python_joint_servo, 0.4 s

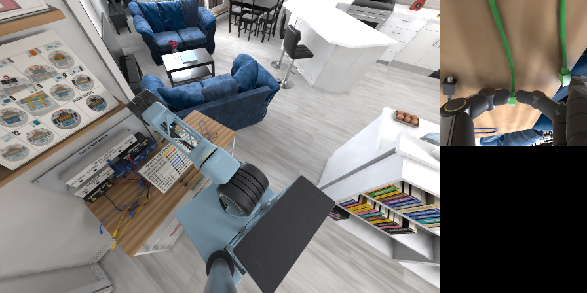R joints -11 77 -12 77 -38 18 34, 863 -67 834, 24 -36 -90, 96 21 17, 7, tips 0 -17 157, 30 108 170, 0 13 160, -30 95 176. Torso joints 761. Base. Camera -6 158 1899, 41 -35 -84, -65 -76 0
arm.servo_j([-0.187, 1.346, -0.217, 1.353, -0.664, 0.323, 0.597])
arm.gripper.move(0.007)
arm.move_thumb(0.000, -0.017, 0.157)
arm.move_index(0.030, 0.108, 0.170)
arm.move_middle(0.000, 0.013, 0.160)
arm.move_ring(-0.030, 0.095, 0.176)
torso.move(0.761)
base.move(0.000, 0.000, 0.000)

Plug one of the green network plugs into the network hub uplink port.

arm.servo_j([-0.179, 1.296, -0.200, 1.380, -0.659, 0.358, 0.565])
arm.gripper.move(0.000)
arm.move_thumb(0.000, -0.007, 0.151)
arm.move_index(0.030, 0.105, 0.171)
arm.move_middle(0.000, -0.002, 0.151)
arm.move_ring(-0.030, 0.090, 0.178)
